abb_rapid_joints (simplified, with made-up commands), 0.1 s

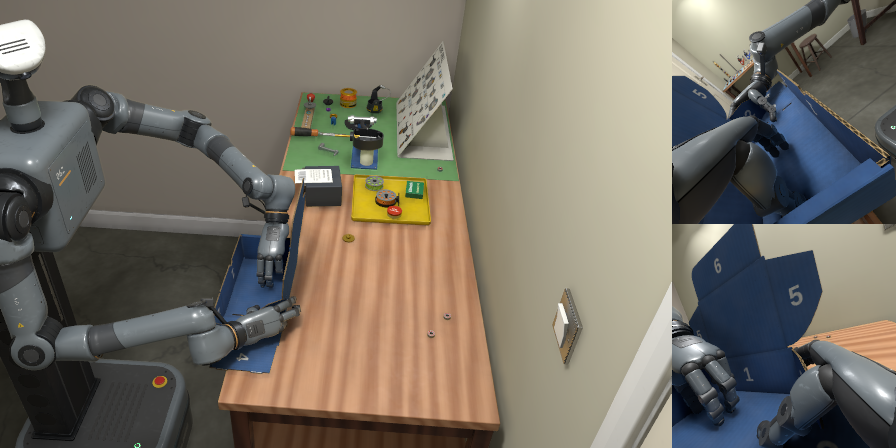R joints 0 14 -10 102 71 -39 0, 572 -77 825, 15 87 -48, 96 0 29, 79, tips 22 0 122, 28 96 125, 6 95 125, -13 40 67. L joints 46 46 -54 97 89 -61 -47, 540 56 819, 2 -2 -100, 3 100 -2, 64, tips 18 -5 123, 27 -86 125, 6 -86 125, -13 -40 67. Torso joints 633. Base. Camera 749 -1128 1893, -3 80 -61, 100 5 3
T_ROB_R: MoveAbsJ [0.5,13.9,-9.7,101.8,70.8,-39.0,0.3], v10, fine, tool0;
T_ROB_R: g_MoveTo 79.2;
T_ROB_R: Set_thumb [21.7,-0.1,121.7];
T_ROB_R: Set_index [28.0,95.7,124.6];
T_ROB_R: Set_middle [5.6,95.4,124.7];
T_ROB_R: Set_ring [-13.1,40.2,66.8];
T_ROB_L: MoveAbsJ [45.8,45.7,-53.7,96.7,89.4,-60.7,-46.9], v10, fine, tool0;
T_ROB_L: g_MoveTo 64.4;
T_ROB_L: Set_thumb [18.0,-5.3,123.5];
T_ROB_L: Set_index [27.2,-86.3,125.0];
T_ROB_L: Set_middle [5.6,-86.1,124.8];
T_ROB_L: Set_ring [-13.1,-40.3,67.2];
Set_torso [632.6];
Set_base [0.0,0.0,0.0];

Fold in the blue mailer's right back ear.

T_ROB_R: MoveAbsJ [1.0,14.1,-10.1,99.8,72.2,-38.7,-3.5], v150, fine, tool0;
T_ROB_R: g_MoveTo 90.6;
T_ROB_R: Set_thumb [1.3,-11.6,117.3];
T_ROB_R: Set_index [27.9,95.3,124.9];
T_ROB_R: Set_middle [5.6,96.4,124.8];
T_ROB_R: Set_ring [-13.1,39.9,67.2];
T_ROB_L: MoveAbsJ [44.9,44.8,-53.4,94.3,91.0,-60.2,-49.9], v100, fine, tool0;
T_ROB_L: g_MoveTo 61.0;
T_ROB_L: Set_thumb [16.0,-9.3,123.5];
T_ROB_L: Set_index [26.9,-86.5,125.0];
T_ROB_L: Set_middle [5.6,-85.7,124.4];
T_ROB_L: Set_ring [-13.1,-40.3,67.1];
Set_torso [630.8];
